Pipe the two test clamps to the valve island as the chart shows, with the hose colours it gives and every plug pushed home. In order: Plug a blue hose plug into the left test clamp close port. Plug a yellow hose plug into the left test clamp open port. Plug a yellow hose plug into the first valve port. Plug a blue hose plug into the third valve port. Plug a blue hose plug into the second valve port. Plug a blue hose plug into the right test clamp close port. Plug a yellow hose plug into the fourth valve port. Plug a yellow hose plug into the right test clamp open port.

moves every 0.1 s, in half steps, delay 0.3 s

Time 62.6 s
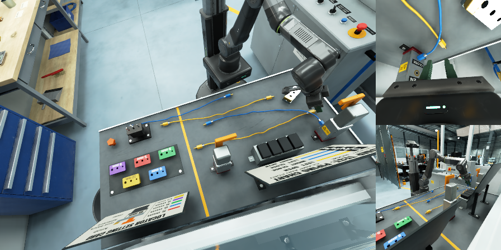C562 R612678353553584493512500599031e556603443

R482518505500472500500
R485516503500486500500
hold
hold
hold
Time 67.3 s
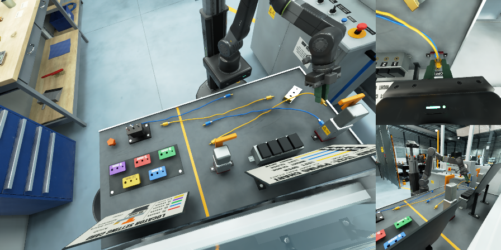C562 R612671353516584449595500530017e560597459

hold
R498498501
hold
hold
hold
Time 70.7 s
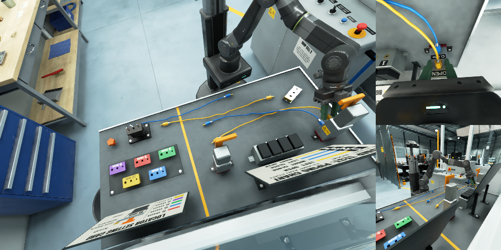C562 R616675338513585449597500526031e567604448

R480456535500502500500
R462444543500506500500
R433450536500516500500
R400470520500532500500
R381490499500542500500
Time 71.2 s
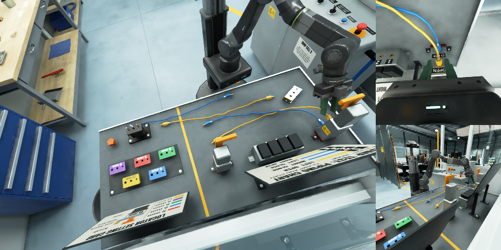C562 R612668344513585449597500525031e562599455

R376506488498544501500
R374514482498544501500
R375518481498544501500
R375518481498544501500
R375518481498546501500
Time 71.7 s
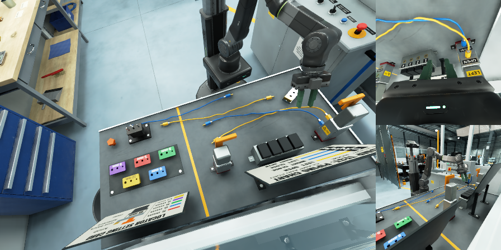C562 R580665345494585448599500488031e553595460

R375516481498546501500
R377518483498544501500
R377520483498544501500
R378524482501546502500
R385526482499544503500
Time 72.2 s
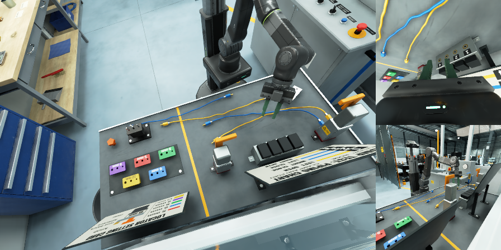C562 R549669340474584453587500451031e547597454

R394530480498540501500
R408532483498532501500
R424530484499522503500
R442524489498512501500
R457520491
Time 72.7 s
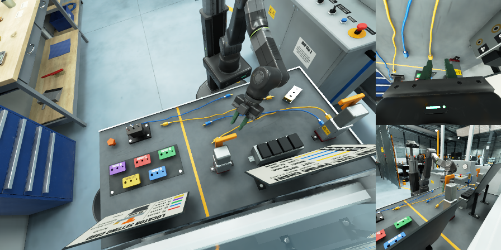C562 R515678334457584468559500420031e542602440

R472514495500502500500
hold
hold
hold
hold
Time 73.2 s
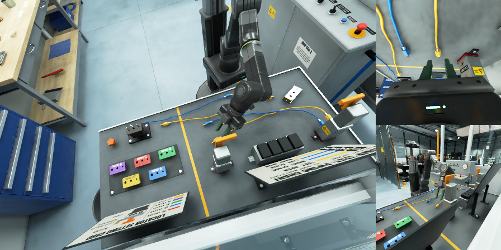C562 R505683331455584470554500416031e539605435

hold
hold
R502498503
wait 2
R501498502
R500500500
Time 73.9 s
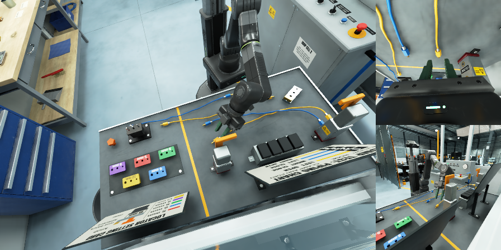C562 R505683331455584470555500416031e539605435

R491512494
R483526490
R484536491500498500500
R489540495
R494534499
R499524503
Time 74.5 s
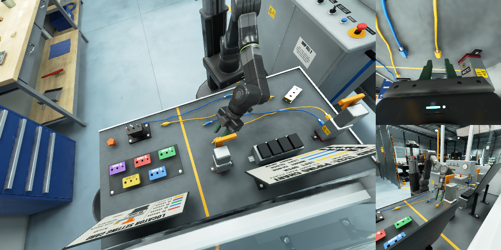C562 R503687329455584470555500416031e538607432

R502512503
hold
hold
R499496503500500500469
hold
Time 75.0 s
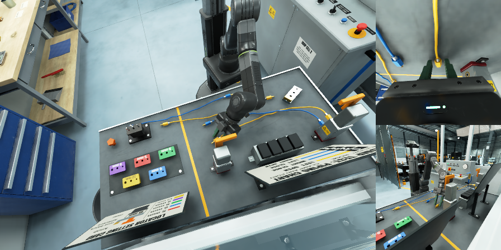C562 R502694329455584470555500417031e538608430

R501498502
hold
hold
hold
hold
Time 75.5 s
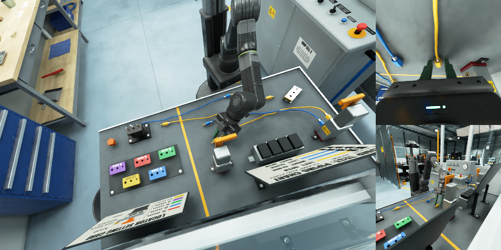C562 R502694328455584470555500417017e538608430

hold
R505478504
R511458505498498501500
R523440509498490501500
R537430511500480500500
R556434515500466500500
R576448518500454500500
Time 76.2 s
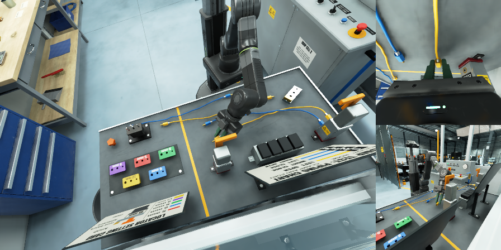C562 R505687329456584468558500419017e539606434

R586466523502450499500
R592480524502448499500
R595492525500448500500
R596498526500450500500
R594500528501450497500
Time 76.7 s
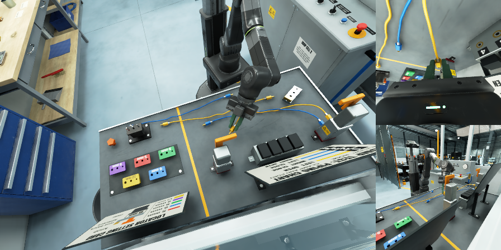C562 R528674335474584452589501454017e542598449

R594502528501450497500
R596504526502450499500
R596508524502450499500
R592516514502452499500
R582528502502458499500
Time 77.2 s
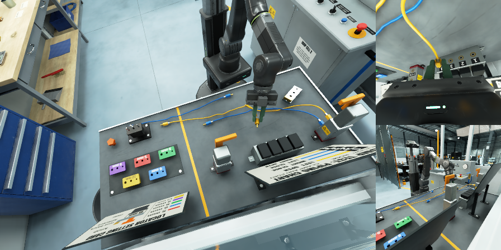C562 R554675342500584446600501500017e544594459

R559538486500474500500
R535542476
R519536475499498498500
R508526480
R502512492
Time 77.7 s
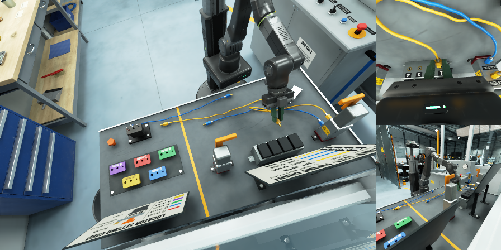C562 R571685339513585448597501525017e549597454

hold
hold
hold
hold
hold
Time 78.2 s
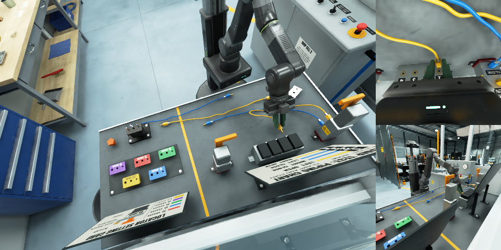C562 R572687337514584448597500526017e550598450

R498498501
hold
R498498501
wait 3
R502498489
R504498478
R505498475
R506498477
R507498478
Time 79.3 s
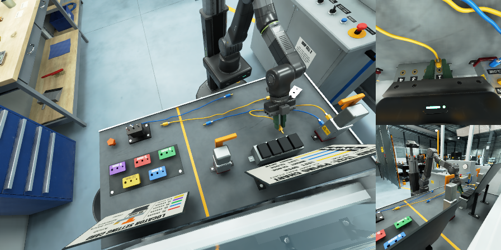C562 R572687333514584448597500526017e551599448

R507498478497500499500
R505498479
R506498477496500498500
R506498477
R506500474494500499500
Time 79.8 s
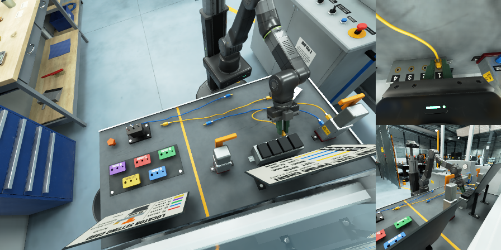C562 R574687328514584448597500526017e552602443

R505500479
hold
hold
R502500496497500499500
R497498507498500501500
R497498509
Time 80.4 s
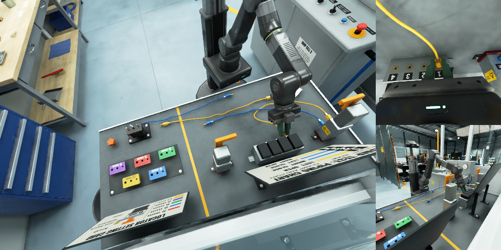C562 R574687327514585448597500526017e553603441

R498498508500500500500
hold
hold
R497498507500500500514
hold
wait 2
